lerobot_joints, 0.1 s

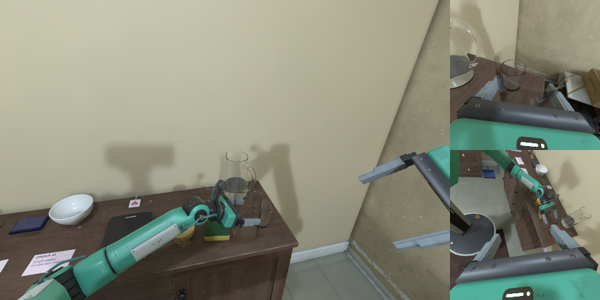R joints 72 29 -42 105 -72 89 -58, 511 -24 1214, -14 72 -67, 76 52 39, 110. L joints 19 46 -22 104 -118 35 -13, 672 295 926, 78 -50 -38, -54 -84 0, 100. Torso joints 640. Camera 122 61 1466, 76 46 -45, 52 -85 1
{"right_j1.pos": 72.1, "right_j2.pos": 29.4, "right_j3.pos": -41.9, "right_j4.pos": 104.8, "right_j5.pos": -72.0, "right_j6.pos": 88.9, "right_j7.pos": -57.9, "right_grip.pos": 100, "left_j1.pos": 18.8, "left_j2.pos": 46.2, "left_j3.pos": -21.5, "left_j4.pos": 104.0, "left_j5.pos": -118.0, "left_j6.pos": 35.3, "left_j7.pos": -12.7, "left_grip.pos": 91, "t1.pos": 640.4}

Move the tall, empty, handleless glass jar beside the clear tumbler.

{"right_j1.pos": 72.1, "right_j2.pos": 29.4, "right_j3.pos": -41.8, "right_j4.pos": 104.8, "right_j5.pos": -72.0, "right_j6.pos": 88.9, "right_j7.pos": -57.9, "right_grip.pos": 100, "left_j1.pos": 18.0, "left_j2.pos": 45.9, "left_j3.pos": -22.0, "left_j4.pos": 103.0, "left_j5.pos": -117.3, "left_j6.pos": 33.9, "left_j7.pos": -14.4, "left_grip.pos": 82, "t1.pos": 640.5}
